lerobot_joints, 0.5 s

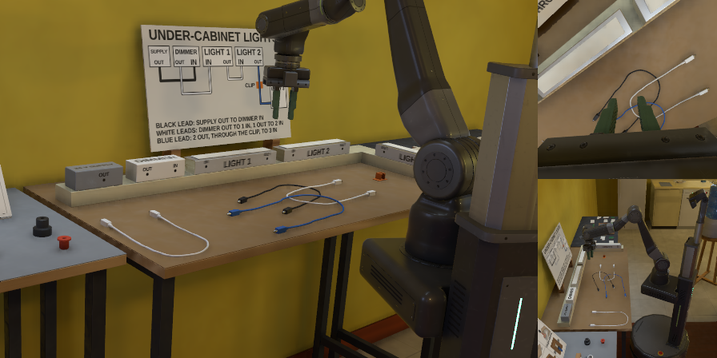R joints -29 37 69 0 74 29, 575 207 193, 0 0 -100, 0 -100 0, 29. Torso joints 460. Base. Camera -1132 701 487, 93 -26 -25, -24 -97 8
{"j1.pos": -28.5, "j2.pos": 36.8, "j3.pos": 69.1, "j4.pos": 0.2, "j5.pos": 74.1, "j6.pos": 28.5, "grip.pos": 27, "t1.pos": 459.8, "forward.pos": 0.0, "left.pos": 0.0, "turn_left.pos": 0.0}

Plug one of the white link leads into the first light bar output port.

{"j1.pos": -23.9, "j2.pos": 37.8, "j3.pos": 72.5, "j4.pos": 0.2, "j5.pos": 69.8, "j6.pos": 37.2, "grip.pos": 27, "t1.pos": 459.8, "forward.pos": 0.0, "left.pos": 0.0, "turn_left.pos": 0.0}
